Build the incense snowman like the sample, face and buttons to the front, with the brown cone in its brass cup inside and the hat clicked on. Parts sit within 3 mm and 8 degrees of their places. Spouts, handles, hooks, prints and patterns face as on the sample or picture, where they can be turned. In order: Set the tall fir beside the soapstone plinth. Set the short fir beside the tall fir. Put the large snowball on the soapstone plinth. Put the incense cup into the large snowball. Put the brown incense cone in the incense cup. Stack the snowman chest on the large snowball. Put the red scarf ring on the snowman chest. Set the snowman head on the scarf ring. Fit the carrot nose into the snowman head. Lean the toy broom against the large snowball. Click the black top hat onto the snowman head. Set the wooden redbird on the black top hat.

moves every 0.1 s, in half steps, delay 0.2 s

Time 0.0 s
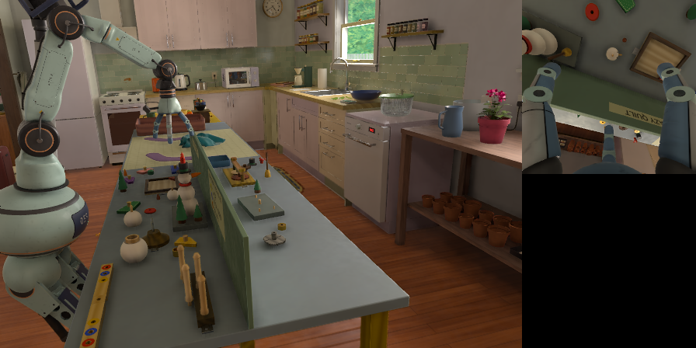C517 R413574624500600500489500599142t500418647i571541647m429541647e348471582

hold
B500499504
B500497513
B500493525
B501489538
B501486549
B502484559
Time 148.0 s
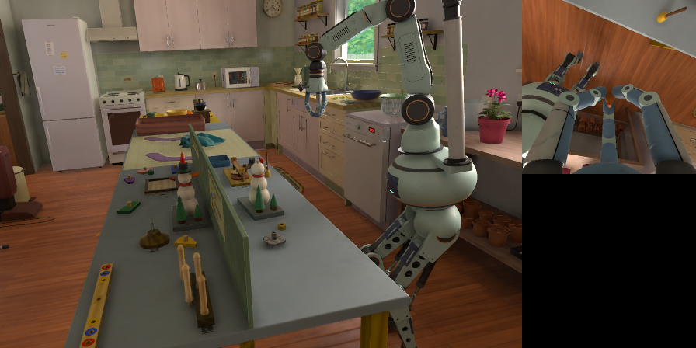C517 R558564668500600499494500600010t500488646i512507646m489506646e631467636

B511471503
B510471503
B509473503
B509475503
B509477503
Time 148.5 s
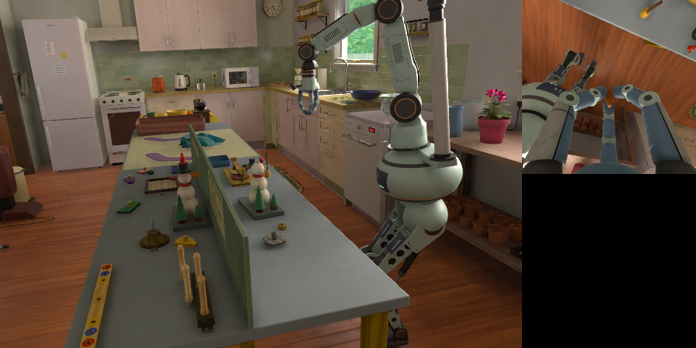C517 R552564682500600500493500600010t500488646i512507646m489506646e626467652

B508478503
B507479502
B507481502
B506482502
B506484502
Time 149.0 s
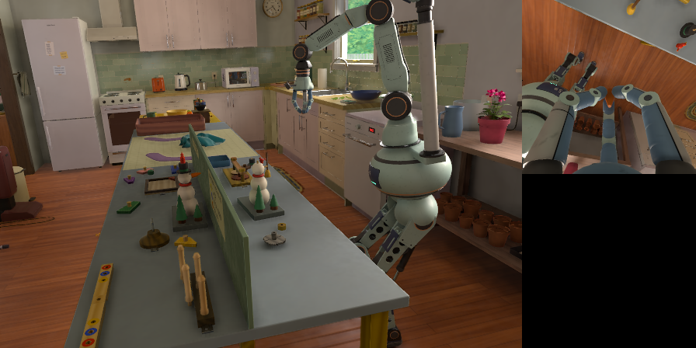C517 R547564695500600500491500600010t500488646i512507646m489506646e621467665

B505486502
B504488502
B504489501
B503491501
B503493501
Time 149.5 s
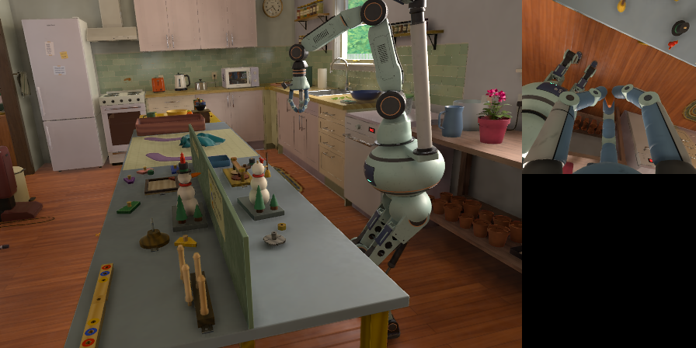C517 R544564702500600499491500600010t500488646i512507646m489506646e618467673

B502495500
B501497500
hold
hold
hold
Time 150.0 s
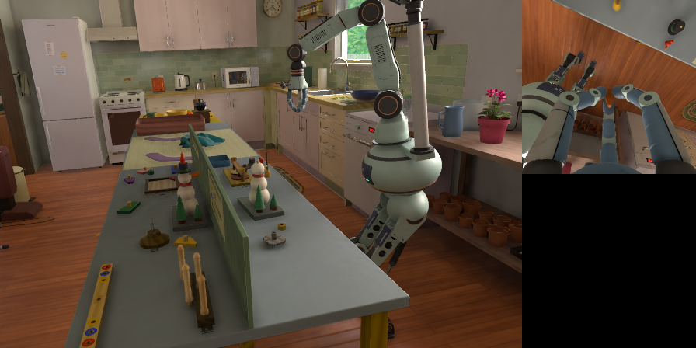C517 R542564706500600499490500600010t500488646i512507646m489506646e617467677

hold
hold
R497496488501500507500
R493494472503500517500
R490502447505500527500
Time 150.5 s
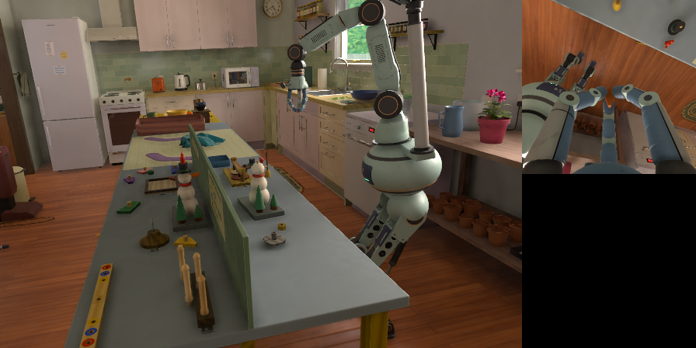C517 R542564706499600500490500600010t500488646i512507646m489506646e617467677

R485512424504502535500
R479522408498502541500
R475530402496500542500t499507496i490494494m511495494
R480528415495500535500
R483524428491500529500
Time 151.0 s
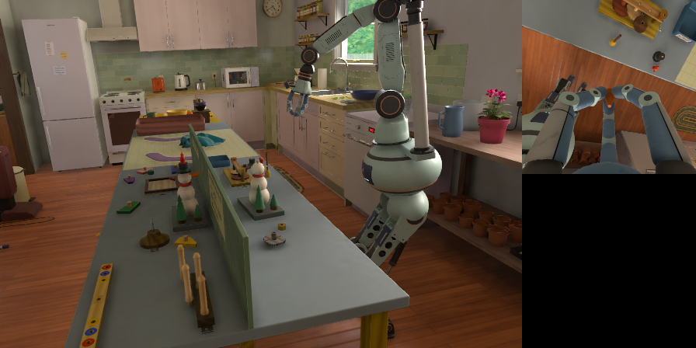C517 R537567687469595502492496600010t500488646i512507646m489506646e630464673

R480526424488500530500
R477530416486502529500
R474536404484502530500
R471538392478500532500
R470538384477500531500
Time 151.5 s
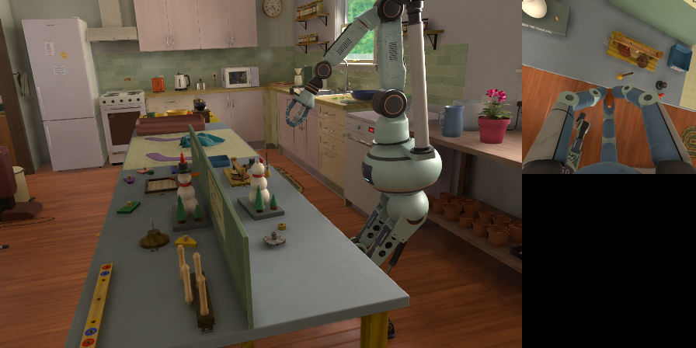C517 R531574665444583494494503600009t500488646i512506646m489506646e632464674

R471540383475500530500
R470540384475500530500t499507497i491495495
R470540386473500529500
R469540388471500528500
R469542388470500530500
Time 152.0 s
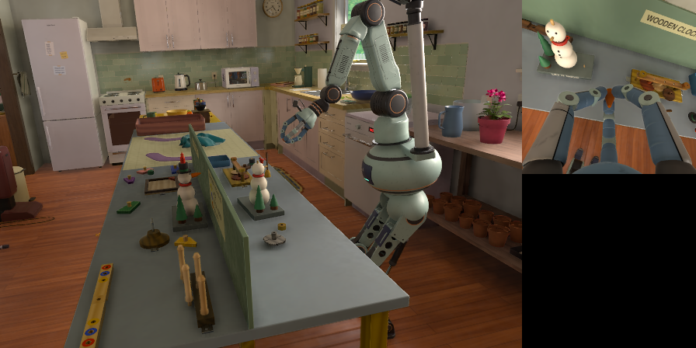C517 R524583637425563480492521598009t500488646i512506646m489506646e610468668

R468542390469500532500
R468540394469498534500
R466538407469498532500
R470534424473500529500
R474524448479500521500
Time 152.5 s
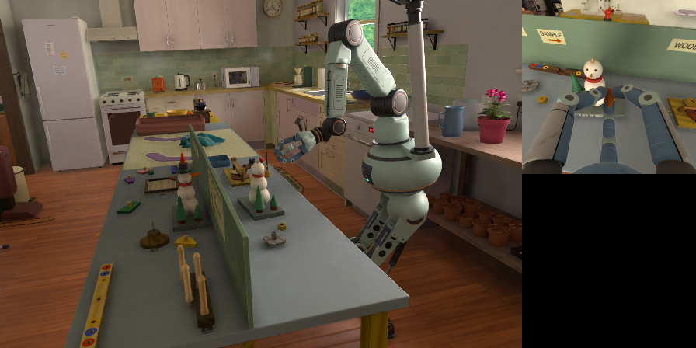C517 R515593607411533467483543589010t500488646i512506646m489506646e583488644

R480514468488500512500
R488508488495500506500
hold
hold
R500500500t499508497i491496496m511494494
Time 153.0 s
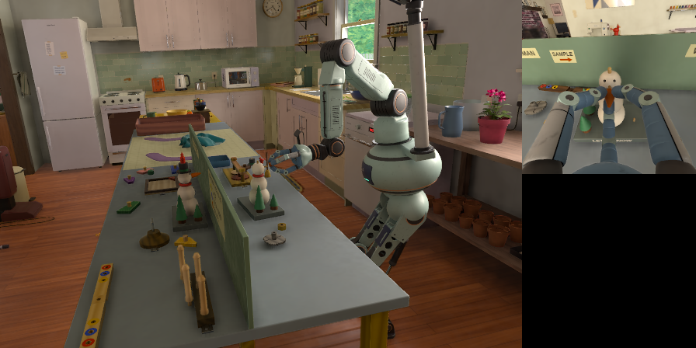C517 R509598594407512464476554581010t500488646i512506646m489506646e574504631

R500500500504500500500
R499500497526496506500
R497500496549492514500
R495502497560490519500
R495502497560490517500
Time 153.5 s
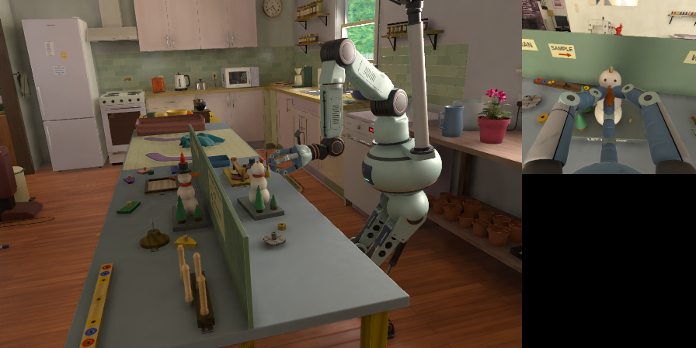C517 R509598594408514464472541587010t500488646i512507646m489506646e574504631

R495502497560490519500
R495502497560488519500
R492502498560488519500
R492500498560490519500
R494502499560490519500
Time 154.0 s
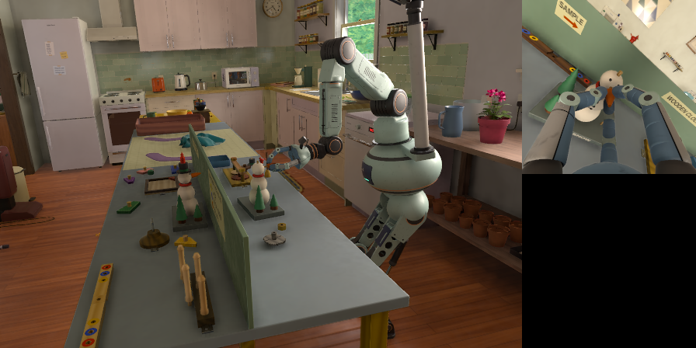C517 R507599593408517464461483590010t500489646i512507646m489506646e575503632

R495500497550490517500
R495500497506498501500t499507496i490495495
R496500498455508483500
R498502499423514475500
R498502499412516472500
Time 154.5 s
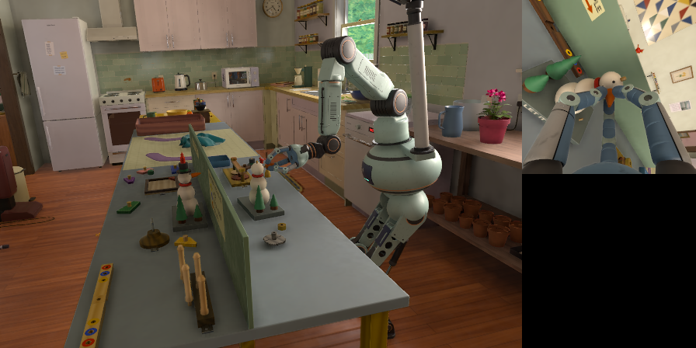C517 R506599593409519464459455579009t500489646i512507646m489506646e575502632

R498500499406516469500
R498500499406516469500
R498502499406518469500
R498500499406518469500
R498500499407516467500
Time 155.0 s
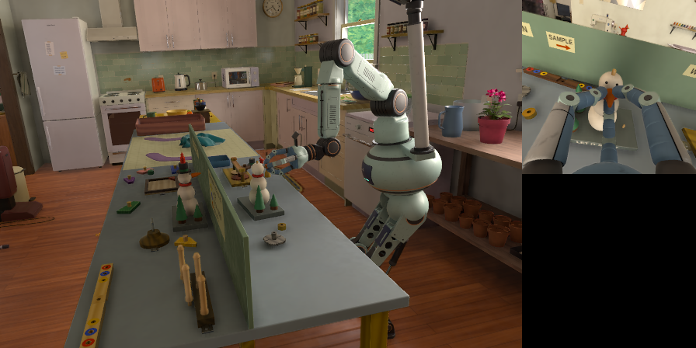C517 R505599593408514464472541587010t500488646i512507646m489506646e573504631

R496500498407516467500
R498502499416516472500
R498502499435512478500
R498502499488502497500
R498502499544492514500
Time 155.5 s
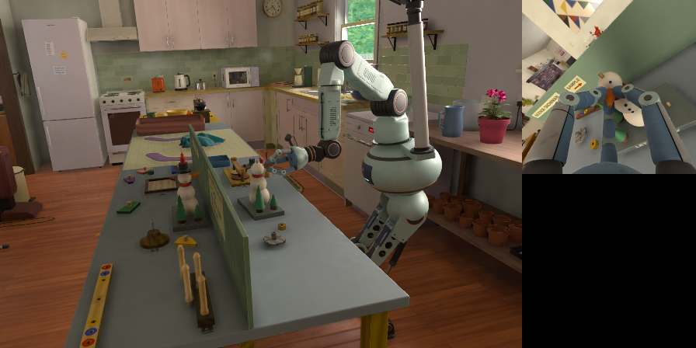C517 R505599592407512466502596529010t500488646i512507646m489506646e573506630

R498502499577486525500
R498502499588484530500
R496502500593482533500
R496502500594482531500
R498502499594482531500
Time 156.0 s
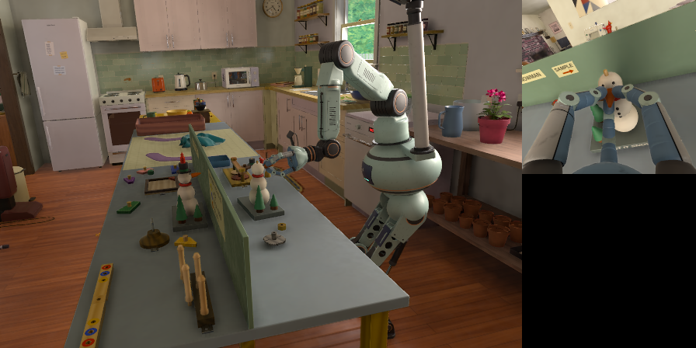C517 R505599592407513464485574565009t500488646i512507646m489506646e573506630

R498500499593482533500
R497500501593482533500
R497500501592482530500
R497502501584484528500
R498502499567486523500
